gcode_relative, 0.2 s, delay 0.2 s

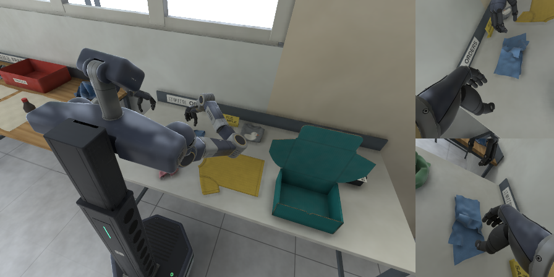R 547 -62 134, 0 0 -100, 49 87 1, 50, tips 15 15 124, 21 79 125, 4 79 125, -12 80 122, -28 82 109. L 533 234 160, -1 -1 -100, -70 71 0, 55, tips 15 -12 125, 21 -82 126, 4 -82 126, -13 -83 121, -27 -84 109. Base. Camera -417 -473 923, 72 22 -66, 33 -94 4

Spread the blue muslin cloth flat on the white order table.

T1 G91 G1 X-7.7 Y-21.0 Z2.8 A0.1 B-0.1 C-5.3 S49.5
T2 G91 G1 X0.0 Y0.0 Z0.0 A0.0 B0.0 C0.0 S54.4
